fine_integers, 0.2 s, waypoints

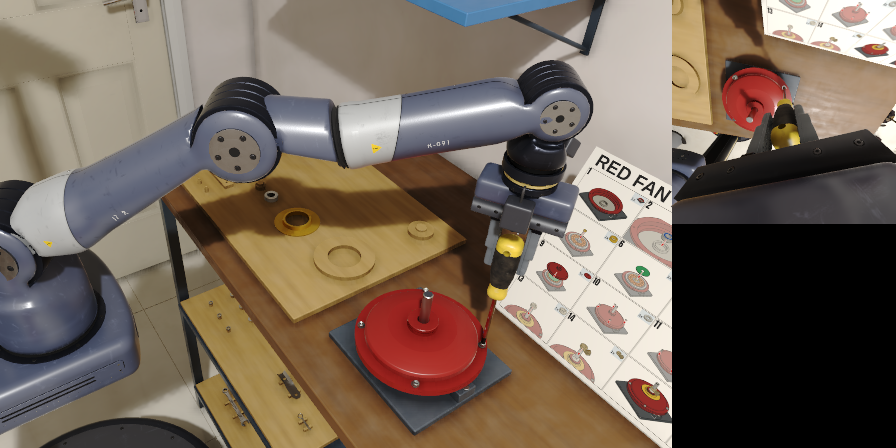R 573 -404 214, 0 0 -100, 48 -88 0, 31. Base. Camera 52 -738 715, 46 63 -62, 82 -57 3
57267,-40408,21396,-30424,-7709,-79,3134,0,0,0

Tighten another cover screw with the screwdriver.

57317,-40596,21117,-31307,564,-40,2177,0,-16,0
